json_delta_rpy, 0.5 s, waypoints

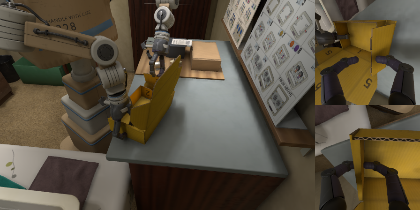R 495 -145 13, 14 3 -99, -20 98 0, 4, tips 0 -24 130, 0 -3 128. L 452 66 117, 26 -55 -79, -17 78 -60, 37, tips 0 26 129, 0 -28 131. Base. Camera 844 -422 535, -46 58 -67, 78 62 1

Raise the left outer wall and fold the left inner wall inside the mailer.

{"right": {"position": {"x": -0.3, "y": -0.1, "z": -1.8}, "rotation": {"roll": 0.1, "pitch": 0.1, "yaw": 0.0}, "grip": 0.00, "thumb": {"thumb_x": 0.0, "thumb_y": 17.2, "thumb_z": -8.3}, "index": {"index_x": 0.0, "index_y": -20.8, "index_z": -18.9}}, "left": {"position": {"x": 12.2, "y": -55.4, "z": -6.3}, "rotation": {"roll": 7.0, "pitch": 1.8, "yaw": -0.1}, "grip": 0.31, "thumb": {"thumb_x": 0.0, "thumb_y": 1.9, "thumb_z": 1.3}, "index": {"index_x": 0.0, "index_y": 0.2, "index_z": -0.5}}}
